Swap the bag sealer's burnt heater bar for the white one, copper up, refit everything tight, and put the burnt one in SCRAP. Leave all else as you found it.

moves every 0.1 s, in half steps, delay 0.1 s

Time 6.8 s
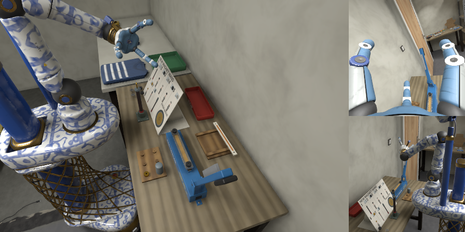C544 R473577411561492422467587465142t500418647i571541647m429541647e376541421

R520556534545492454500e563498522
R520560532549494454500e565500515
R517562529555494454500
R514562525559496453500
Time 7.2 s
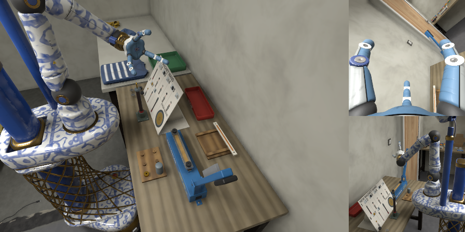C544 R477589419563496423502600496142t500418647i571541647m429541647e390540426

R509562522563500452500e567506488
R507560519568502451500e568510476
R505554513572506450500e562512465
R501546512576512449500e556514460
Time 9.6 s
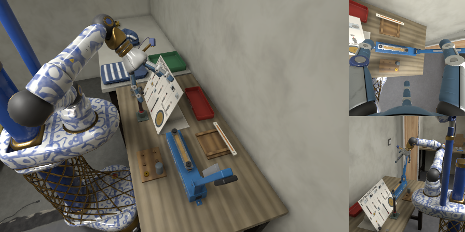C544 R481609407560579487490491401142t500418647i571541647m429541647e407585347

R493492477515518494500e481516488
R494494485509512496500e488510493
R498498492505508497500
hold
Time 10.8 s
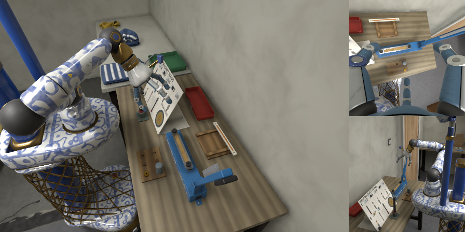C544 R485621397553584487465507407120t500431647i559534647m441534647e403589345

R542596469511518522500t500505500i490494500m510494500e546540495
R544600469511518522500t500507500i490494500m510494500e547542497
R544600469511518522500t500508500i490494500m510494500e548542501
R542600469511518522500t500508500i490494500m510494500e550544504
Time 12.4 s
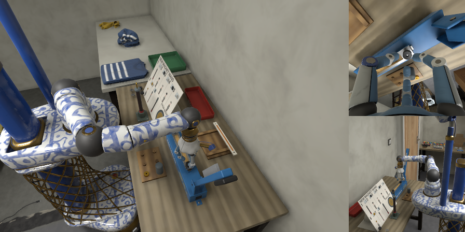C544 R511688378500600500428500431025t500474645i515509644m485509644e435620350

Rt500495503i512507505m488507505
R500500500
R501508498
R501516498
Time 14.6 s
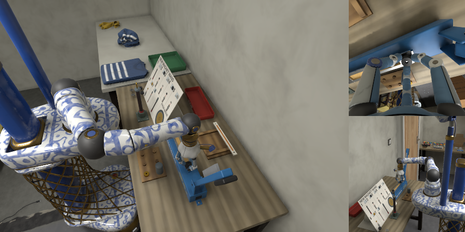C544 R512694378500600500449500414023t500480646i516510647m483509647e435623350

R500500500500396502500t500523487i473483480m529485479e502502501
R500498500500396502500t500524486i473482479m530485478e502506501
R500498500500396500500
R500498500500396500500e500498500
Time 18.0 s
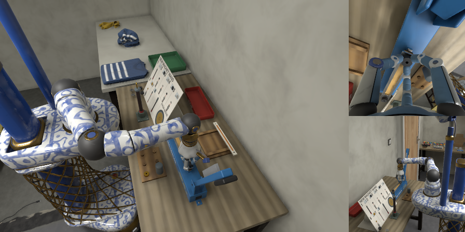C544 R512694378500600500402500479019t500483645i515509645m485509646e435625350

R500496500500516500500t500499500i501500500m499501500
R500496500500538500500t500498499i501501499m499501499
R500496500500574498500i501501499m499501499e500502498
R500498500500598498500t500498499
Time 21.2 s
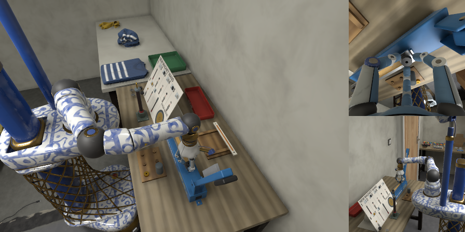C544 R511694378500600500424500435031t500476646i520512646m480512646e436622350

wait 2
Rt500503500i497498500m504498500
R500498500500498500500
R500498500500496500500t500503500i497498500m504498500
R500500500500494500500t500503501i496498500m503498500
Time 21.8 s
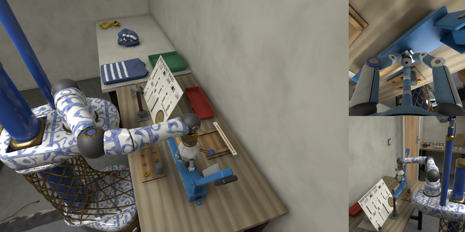C544 R511694377500600500424500435028t500478646i519511646m481511647e436622350

R500500500500486500500t500503501m500499500
R500500500500472500500t500499500i499500500m502499499
R500500500500440500500t500503498i495497498m507496497e498506499
R500500500500410502500t500507496i491494495m512494494
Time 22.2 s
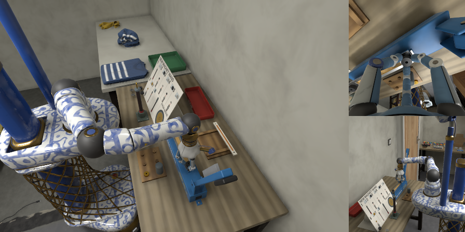C544 R511694377500600500430500428023t500480647i516510647m483509647e436622350

R500500500500398502500t500510496i488492493m514493493e500504500
R502500501500394500500t500510495i487492492m515493492
R500498500500394500500t500511495i486491492m517492491e498502499
R500498500500394502500i486491491m518491490
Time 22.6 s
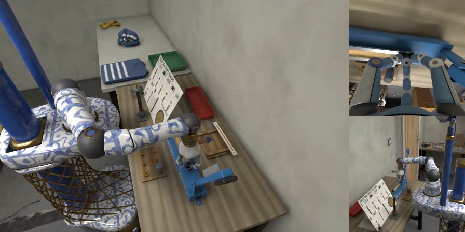C544 R512694378500600500500500400020t500481646i515509645m484508646e436623350

R500498500500394502500e502502501
R500498500500394500500t500511495e498506499
R500498500500396500500
R500498500500396500500
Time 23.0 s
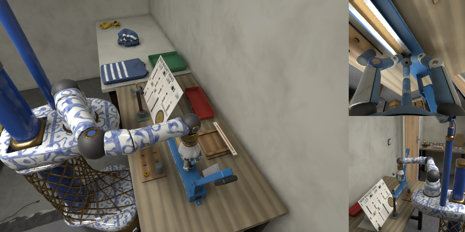C544 R512694377500600500573500432019t500481646i515509645m485508646e435624350

R500498500500394502500e500504500
R500498500499394502500
R500498500498394500500e498504499
R498498500500394500500
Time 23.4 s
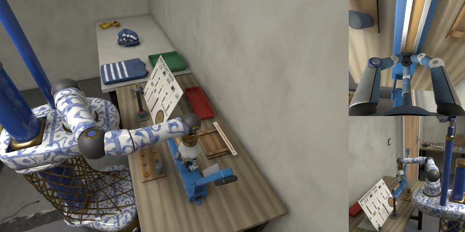C544 R512694378499600500600501505019t500481646i515509645m485508646e436623350

R500500500500396502500e500504500
R500498500500396502500
R500498500500394500500e500504498
R500498500500394500500
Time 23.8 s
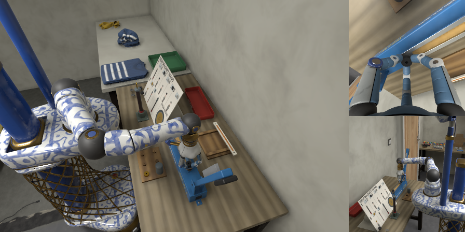C544 R512694378500600500565500576019t500481646i515509645m485508646e436624350

R500498498498394500500e498500499
R500500498498394500500
R500498500500394502500e500504500
R500498500500394502500
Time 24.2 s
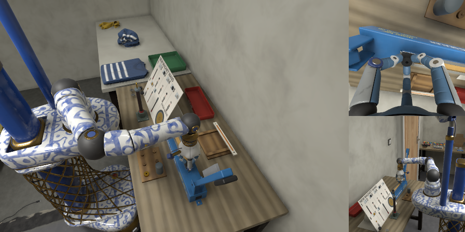C544 R512694378500600500490500599019t500482645i515509645m485508646e435624350

R500498498500396500500e502502500
R500500498500394500500
R500500498500394500500i484492492m516491491e500502498
R501498498498394500500
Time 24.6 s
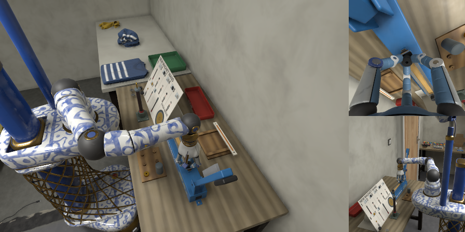C544 R511694378500600500421500561019t500482645i515509645m485508646e435624350

R502498500498394500500e500500500
R500500500500402500500
R500500500500440500500
R502500500500480500500
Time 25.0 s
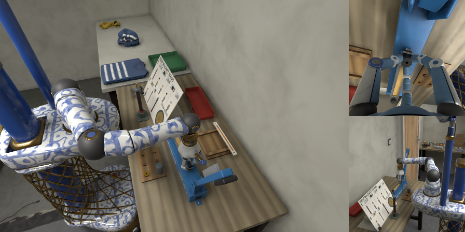C544 R511694378500600500400500496019t500482645i514510645m485508646e435624350

Rt500508496i488492494m515493492
Rt500507497i490493495m514494493
Rt500506498i492494496m511495495
R500498500500502500500t500502499i497498498m504498498
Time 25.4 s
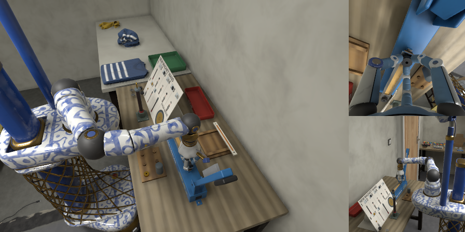C544 R511694378500600500402500478020t500482645i515510646m484508646e435624350

R500498500500506500500t500499500i500501500m499500500
R502498500500514500500i500501500m499500500e500506500
R500496500500524500500t500498500i501501500m499500500
R500496500500556500500t500498500i502501500m498500500
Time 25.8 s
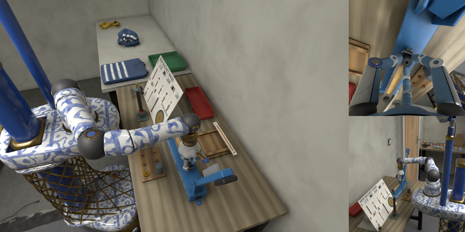C544 R512694378500600500401500483023t500481646i516511646m483509647e435624350

R500496500500590498500t500498500e498498499
R500498500500604498500
R500500500500606500500m498501500e502500501
R500500500500606500500t500499500i502500500m498502500
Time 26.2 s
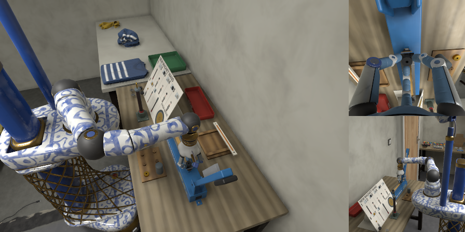C544 R512693377500600500409500541027t500478646i518512646m481509647e435623350

R500500500500606498500t500498501e498500499
R500498500500606498500i502500501
R500500500502606500500m500501500e500500500
R500500500502606500500i501500500e498506499
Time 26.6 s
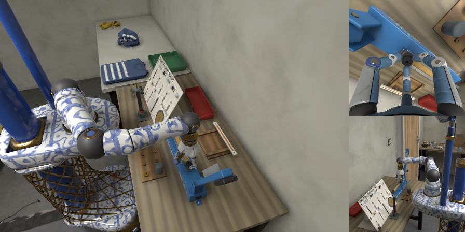C544 R512693377500600499467501595030t500477646i519512646m479511647e435623350

R500498500500606500500i501500500
R500500500500606500500e502496501
R500500502500606500500e502504501
R500498500500606500500
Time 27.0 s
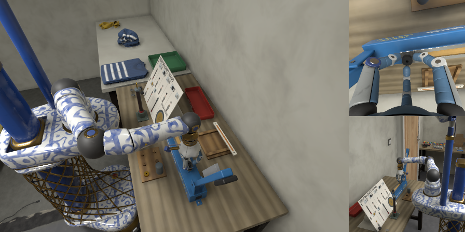C544 R512693378500600500546500589031t500476647i520512647m479512647e435623350

R500500500500606498500e500496500
R500500500500606498500e498504499
R500500500500606500500
R500500500500606500500e502498501
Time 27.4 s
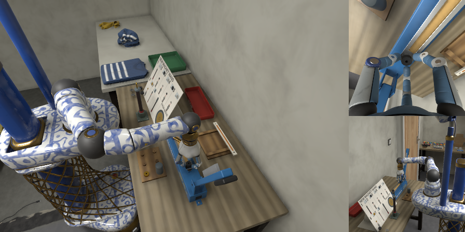C544 R512693378500600499596500527031t500476647i520512647m479512647e436623350

R500500500500606498500
R500500500501606498500e495500497
R498498500501606498500
R498500500500606500500e500498500
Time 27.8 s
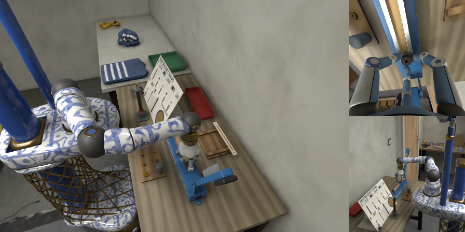C544 R512693378500600500586500448031t500476647i520512647m479512647e436622350

R500500500500606500500e502502501
R500500500500606498500
R500500500500606498500e498500499
R500502500500606498500
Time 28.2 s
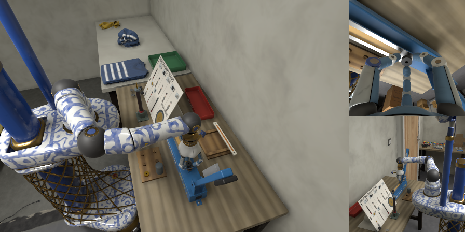C544 R512694378500600500521500402031t500476647i521512647m479512647e436621350

R500502500500606500500e502500501
R500502500502606500500
R500502500500598498500e498502499
R500500500500560498500
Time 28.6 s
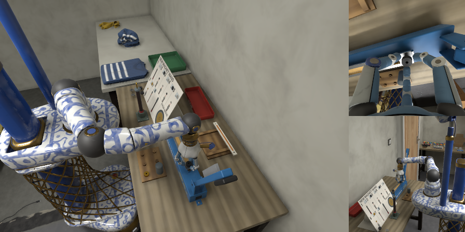C544 R512694378499600500443500418031t500476647i521512647m479512647e436621350

R500500500500520500500
hold
R500500500500500500500
hold
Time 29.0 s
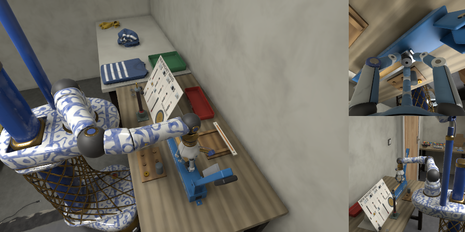C544 R512694378500600500423500436031t500476647i521512647m479512647e436622350

Rt500503500i497498500m503499500
R500500500500498500500t500505500i496497500m505498500
Rt500505500i495497500
R500498500500496500500t500501499i498499499m502499499
R500498500500492500500t500505498i494497497m506496497
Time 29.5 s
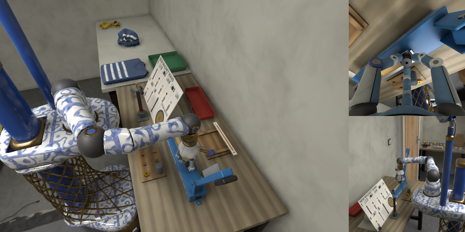C544 R512694378500600500424500435023t500481647i517510647m483510647e436622350

R500500500500486500500t500508496i490494494m511493494
R500500500500474500500t500510496i488493494m513493494
R500498500500440500500e500500500
R500498500500410500500e498506499
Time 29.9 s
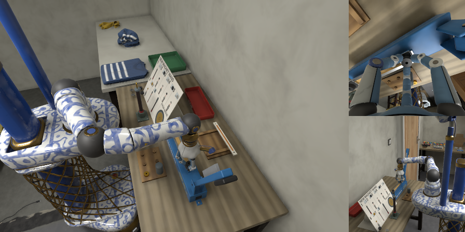C544 R512694378500600500432500426020t500482646i515509645m484509646e436621350

R500498500500398500500t500509496m513493493
R500498500500394502500t500511495i487492493m514492492e502500501
R500498500499394502500t500512494i486491492m516491491e502504501
R500498500500394500500t500513494i485491491m517491491
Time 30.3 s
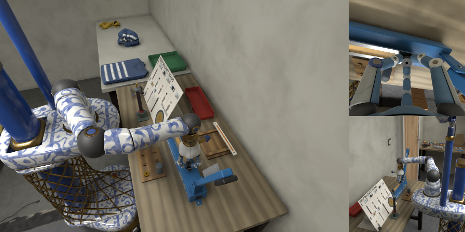C544 R512694378499600500500500400020t500482646i515509646m484509646e436622350

R500498500500394500500e498502499
R500498500500394500500
R500498500500396502500e500506500
R500498500499396502500
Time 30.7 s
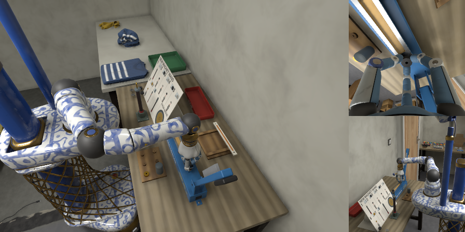C544 R512694378500600500579500439019t500482646i515508645m485509646e436622350

R500498500500394500500e498502499
R500498500500394500500
R500498498500394502500e500504500
R500498500499394502500
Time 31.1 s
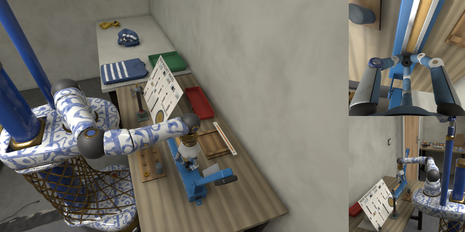C544 R512694378500600500599500515019t500482646i515508645m485509646e435623350

R500498500498394500500e500500500
R500498500500394500500
R500498500500394502500e500504500
R500500500500396502500
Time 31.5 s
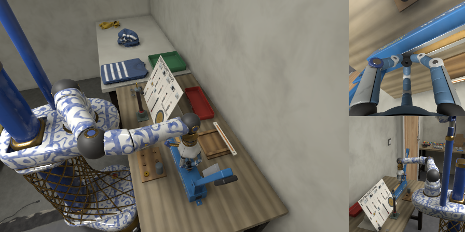C544 R511694378500600500557500582019t500482646i515508645m485509646e435623350

R500500500500396500500e502504500
R500498500500394500500
R502500500500394500500e500500500
R500500500500394500500e498504499
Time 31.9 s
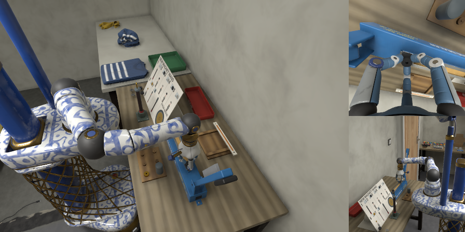C544 R512694378500600500480500598019t500482646i516509645m485509646e435623350

R500498500500394500500e498504499
R500500500498394500500
R500498500498394500500e500500500
R500498500500394502500
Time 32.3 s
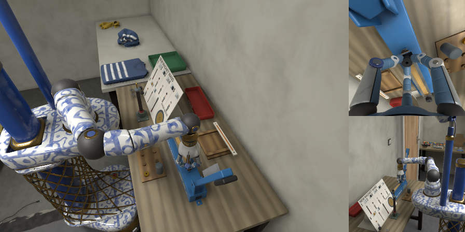C544 R512694378500600500415500553019t500483646i516509645m485509646e435624350

R500500500500396502500e500504500
R500500500500402500500
R500500500500440500500
R500500500500480500500
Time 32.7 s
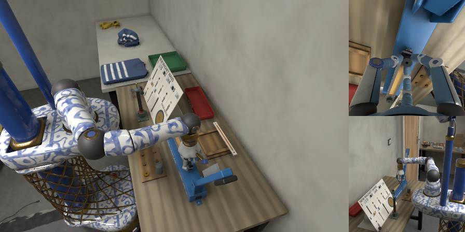C544 R512694378500600500402500482019t500483646i515509645m485509646e435624350

Rt500510495i487493494m513492493
Rt500508496i489495495m510493494
Rt500506497i492496496m508495496
R500498500500502500500t500502499i497498499m503498499
R500498500500506500500t500499500i501500500m500501500
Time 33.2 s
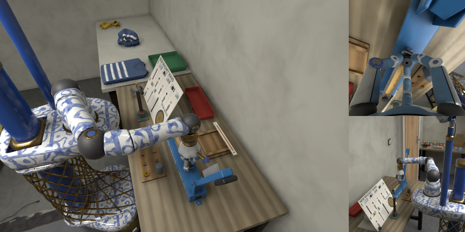C544 R512694378500600500402500479020t500482646i516509646m485510646e435624350

R500496500500512500500t500499500m499500500e498506499
R500496500500524500500t500498500i501501500m499501500
R500498500500556500500t500498500i501501500m498501500
R500498500500588498500t500498500i502502500e498498499
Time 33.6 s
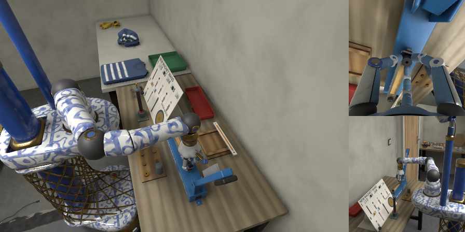C544 R511694378500600500400500495024t500480646i518509646m483511646e435624350

R500498500500604498500
R500498500500606500500m498500500e502500501
R500498500500606500500t500499500i501501500m498500500
R500500500500606498500t500498500i501501500
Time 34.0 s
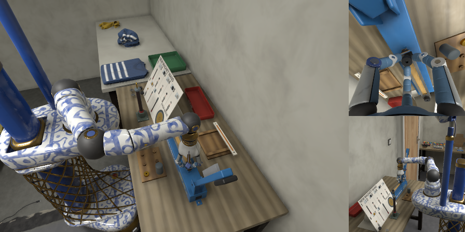C544 R512693378500600500426500567028t500478646i519511646m481512647e435623350

R500500500500606498500e498504499
R500500500502606500500
R500500500502606500500m499500500e500502500
R500498500500606500500i501500500
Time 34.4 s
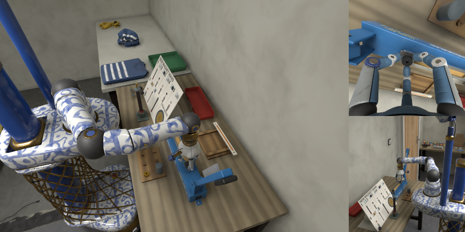C544 R512693377500600500498500600031t500476646i520512646m480512647e435623350

R500498500500606500500e502498501
R500500500500606500500e500504500
R500502500500606500500
R500500500500606498500e500496500
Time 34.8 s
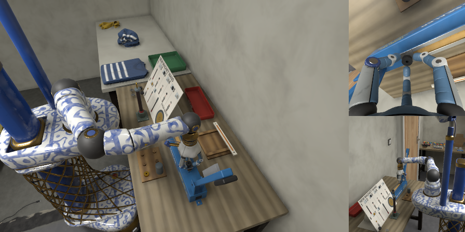C544 R512693377499600500571500570031t500476646i521512646m479512647e436623350

R500498500500606498500e498502499
R500498500500606500500
R500500500500606500500e502498501
R500500500500606498500
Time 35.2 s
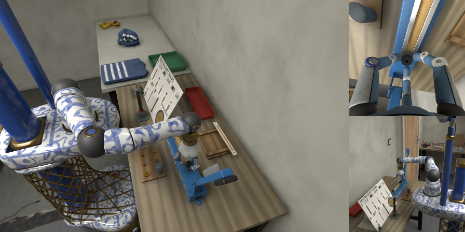C544 R512693377499600499600501496031t500476646i521512646m479512647e436622350

R500500500501604498500e498498499
R498500500501606498500e495502497
R500498500500606498500
R500498500500606500500e502496501
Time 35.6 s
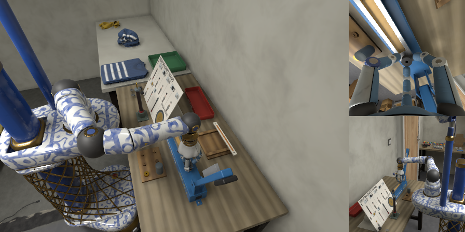C544 R511693378500600500566500425031t500476646i521512646m479512647e435622350

R500500502500606500500e500506500
R500502500500606498500
R500504500500606498500e500496500
R500502500500606498500
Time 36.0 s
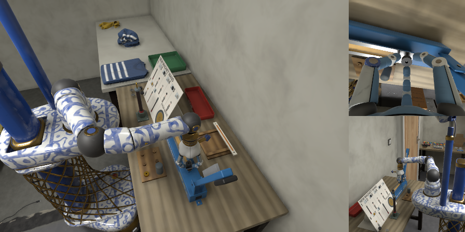C544 R512694378500600500491500400031t500476646i521512646m479512647e436621350

R500502500500606498500e500498500
R500502500502598500500
R500500500502560500500
R500500500500520500500
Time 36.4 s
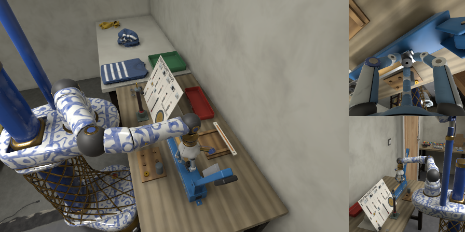C544 R512694378500600501426500433031t500476646i521512646m479512647e436620350

hold
hold
R500498500t500501500i498499500m503499500
R500498500500498500500t500504500i496498500m504498500
R500498500500496500500m504498500
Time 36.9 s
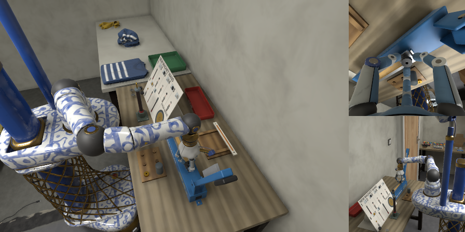C544 R512694378500600500424500435030t500477646i520511646m480511647e436620350

R500500500500492500500t500504501i496498501m504498500e498504499
R500500500500486500500t500504501i497498501e498506499
R500500500500472500500t500502499i497498498m505497498
R500500500500440500500t500505497i492495495m510494495e498504499
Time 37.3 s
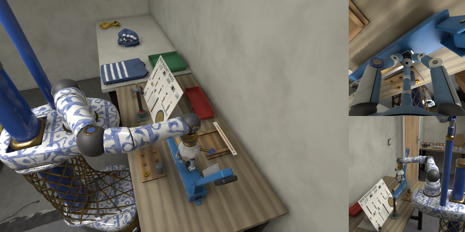C544 R512694378500600500430500429022t500481647i517510647m483510647e436621350

R500500500500410500500t500506496i491494494m512494494
R500498500498398500500t500507496i490494494m513494493e500502500
R500498500498396500500t500509495i488493493m515493492
R500498500500394502500t500510495i487492493m516492491e500504500
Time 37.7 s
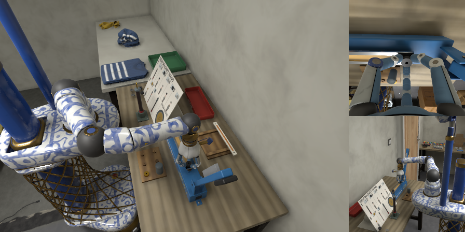C544 R512694378500600500490500400020t500482645i515509645m484508646e436621350

R500498500500394502500t500511495i486492492m517492491e498508499
R500498500500396500500
R500498500500394500500e498502499
R500498500500394502500
